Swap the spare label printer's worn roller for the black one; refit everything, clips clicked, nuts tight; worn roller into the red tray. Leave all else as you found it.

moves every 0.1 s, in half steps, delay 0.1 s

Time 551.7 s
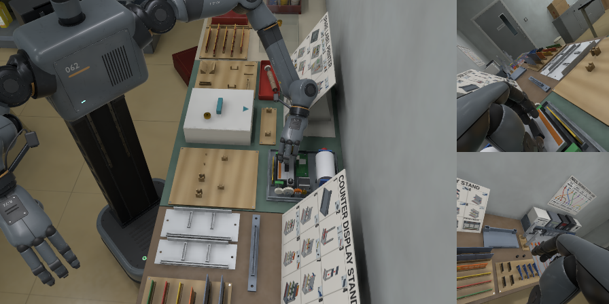C550 R414657332501600500565499424096t517487622i529606623m506607625r482607621e328664370 L537755458492597475530526592028t517472622i526427625m506427624r487460567e507657540

L519504535t503507502
L532504524t500509502
L533506513512500496500t497510501
R501500498 L523508506544500486500t494509501
L513508506560500481500t493506500
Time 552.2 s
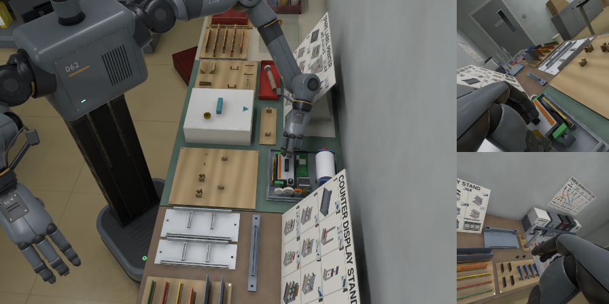C550 R415657333501600499565499424096t517487622i529606623m506607625r482607621e328664370 L542756465495599489530512595037t520481624i526427625m506427624r487460567e508655539

L507502505542500485500t496500500
Lt498497499
hold
hold
L500496500468500512500
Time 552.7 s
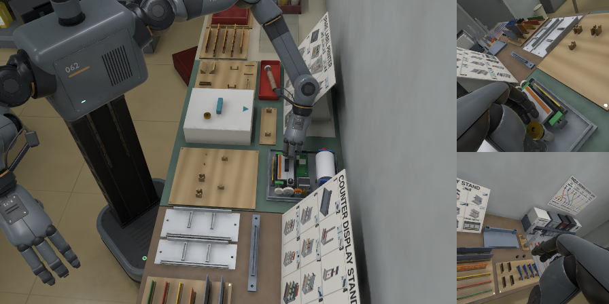C550 R414657333501600500565499424096t517487622i529606623m506607625r482607621e328664370 L543757466502600507531493595036t516480623i526427625m506427624r487460567e509651536

L501492496436500522500
L511494491446500514500
L520496478
L516498467494500501500t500498500
L503500461t500496500
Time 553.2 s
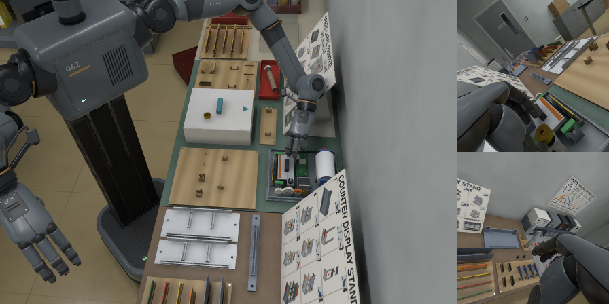C550 R415656333501600499565499424096t517487622i529606623m506607625r482607621e328664370 L545755461492596475530526592038t516482623i526427625m506427624r487460567e508660538

L487502466
L474500475t502494500
L465498491t503494500
L462500505t505495500
L468502522
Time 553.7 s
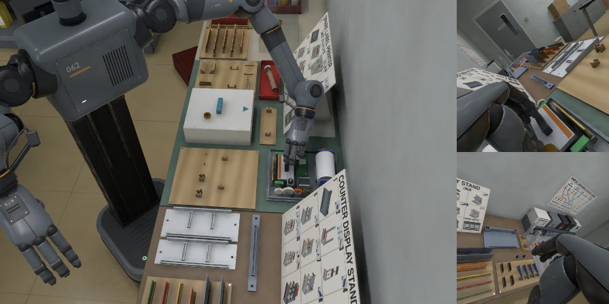C550 R414657332501600500565499424096t517487622i529606623m506607625r482607621e328664370 L540755455492596475530526592030t514474623i526427625m506427624r487460567e508659538

L478504531t505503501
L495504535500498500500t504506501
R505498503 L511506537t502507501
L526504530t500509501
L535504517t497510501
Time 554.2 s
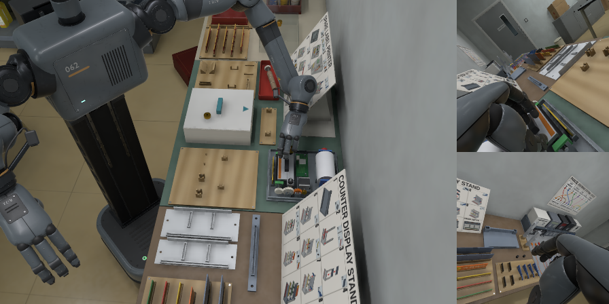C550 R414657333501600500565499424096t517487622i529606623m506607625r482607621e328664370 L539755463492596475530527592030t523474623i526427625m506427624r487460567e506657541

R500502500 L535502495t495509501
L533502481t493506501
L520500470t493501500
R499500497 L505500465t495497500
L488500468t497495499
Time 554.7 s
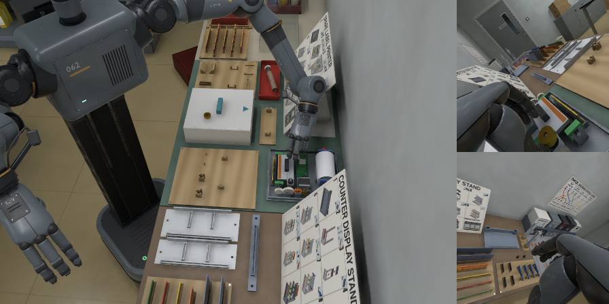C550 R415657333501600500565499424096t517487622i529606623m506607625r482607621e328664370 L545755459492596475529526592042t515486624i526427625m506427624r487460567e508661537

L474498475t500493499
L467498492t502494499
L464500507t504494500
L468502522t507496500
L477504533t507501501
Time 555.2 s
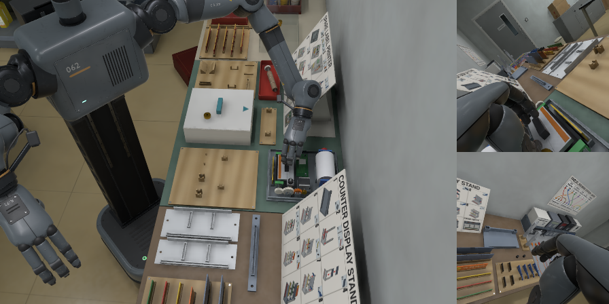C550 R414657332501600500565499424096t517487622i529606623m506607625r482607621e328664370 L538755456492596475530526592029t513473622i526427625m506427624r487460567e507659539

L495504538t506505501
R505498503 L513504538t504507502
L526504530t501509501
L536504518503500499500t498510501
R501502498 L528508509527500492500t496509501
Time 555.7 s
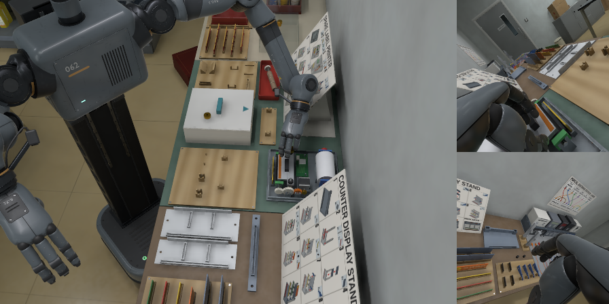C550 R414657333501600500565499424096t517487622i529606623m506607625r482607621e328664370 L540755464492597475530526592034t523478623i526427625m506427624r487460567e506658541

L514508507559500482500t494506501
L505504506554500482500t496501500
R497500498 L505498503t498497500
hold
L499500504500500500500
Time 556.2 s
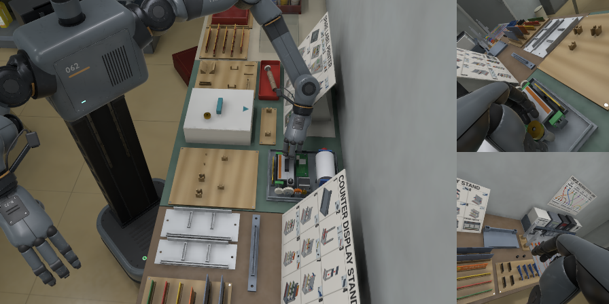C550 R414657332501600500565499424096t517487622i529606623m506607625r482607621e328664370 L543757466502600506531494595036t517481624i526427625m506427624r487460567e509652537

L501500503
Lt500497499i500501500m500501500
Lt500493499i500505500m500505500
Lt500494500
Lt500496500i500505500m500505500
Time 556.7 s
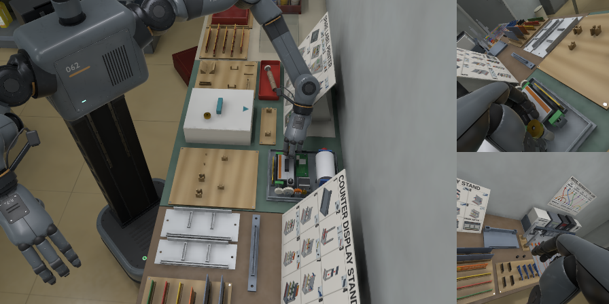C550 R414657332501600500565499424096t517487622i529606623m506607625r482607621e328664370 L543757466502600506531494595027t517475623i526431625m506431624r487460567e509652537

Lt500497500i500505500m500505500
Lt500496500i500505500m500505500
Li500501500m500499500
Lt500496500i500499500m500499500
Lt500495499i500504499m500504499
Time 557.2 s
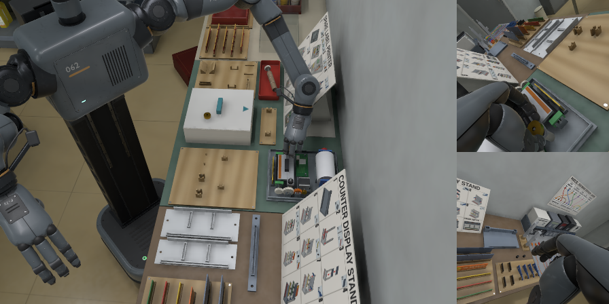C550 R414657332501600500565499424096t517487622i529606623m506607625r482607621e328664370 L543756466502600506531494595021t517471624i525433625m506433625r487460567e509652537

Lt501490497i499509498m500509498r500500497
Lt501488496i499510497m500509497
L500502500501528498500t501487496m500509497r500500497
L500502500501568498500t502485495i499509497m500508496r500500497e516518460
L501502498500592500500t502484495i499510497m500509496r500500497
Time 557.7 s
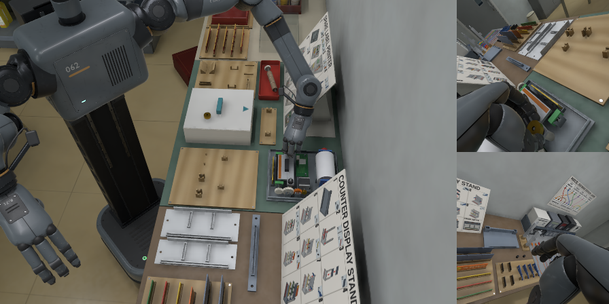C550 R414657333501600500565499424096t517487622i529606623m506607625r482607621e328664370 L543757466504600505552493585017t517470623i525436624m506436625r487460563e511654533

L501502498502598501500t502483494r500500497
L502500501502598501500r500500497
L502500501502598501500t500483494
L502500501501598498500i499510497r500499497
L500500500501596498500t500483495
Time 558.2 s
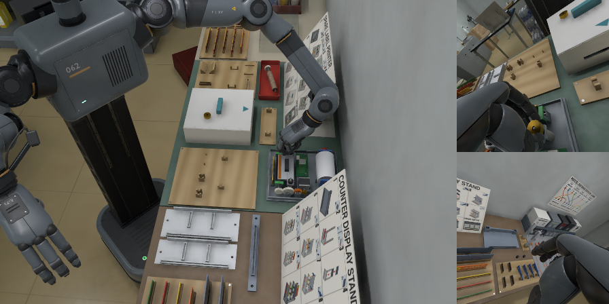C550 R414657332501600500565499424096t517487622i529606623m506607625r482607621e328664370 L543757466507600500599493512017t518470623i525436624m506436624r487459558e514661516

L502500501500598500500e507496441
L502500501502598501500r500499499
L502500501503596499500
L501500498501596498500
L501500498500570500500t497484494r500499500
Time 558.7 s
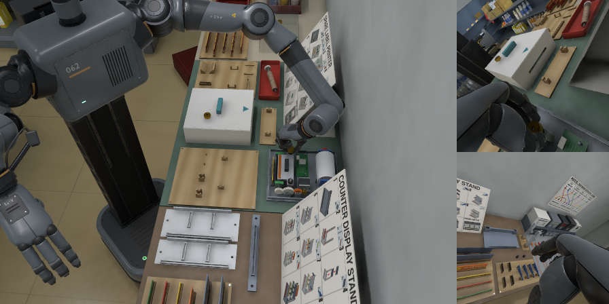C550 R414657332501600500565499424096t517487622i529606623m506607625r482607621e328664370 L544757466505600495571493430016t521469623i525436624m506436624r487458557e516658505

L498500499500532500500
L498500499
Lt494484494
hold
hold
Lt496489497i500506498m500506498
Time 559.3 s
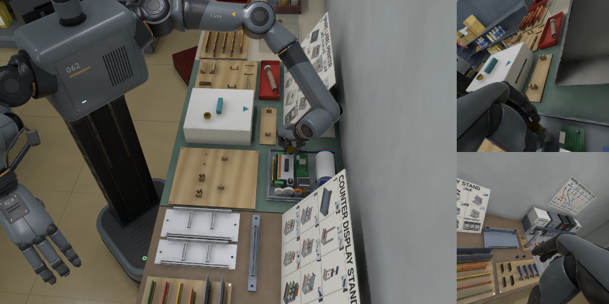C550 R415657333501600500565499424096t517487622i529606623m506607625r482607621e328664370 L544757466504600494561493421016t521469623i525436624m506436624r486457557e516657504

Lt499497500i500501500m500501500
Lt500501500i500499500m500499500
Lt500501500i500499500m500498500
Lt499502500i500498500m500498500
Lt499502500i500498500m500498500
Lt498506500i501495500m500494500r500501502
Lt496507500i501494500m500495500r500502506
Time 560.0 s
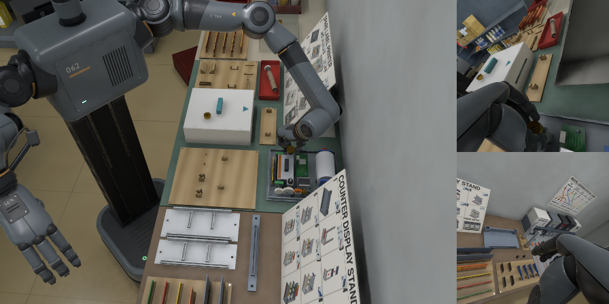C550 R414657332501600500565499424096t517487622i529606623m506607625r482607621e328664370 L543757465504600494560493420023t522473623i525433625m506433624r486457557e516657504

Lt496505500i500496500r500503507
Lt497502500i500499500r500501506
L500490500r500500504
L500466500
L495444504500502500500r500500502
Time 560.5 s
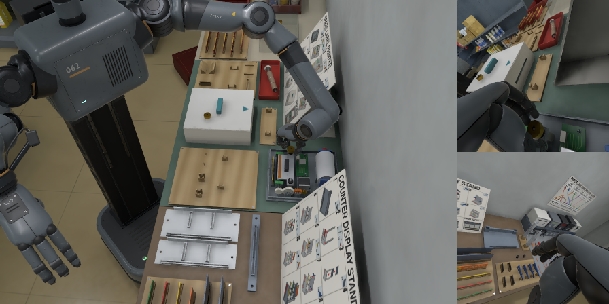C550 R414657332501600500565499424096t517487622i529606623m506607625r482607621e328664370 L543755465504600494560493420033t517478623i526428625m506429624r487459565e516655505

L473436515500508500500
L446444528500516500500
L418468545502524501500
L397490558502530501500
L388500564502534501500e484468562
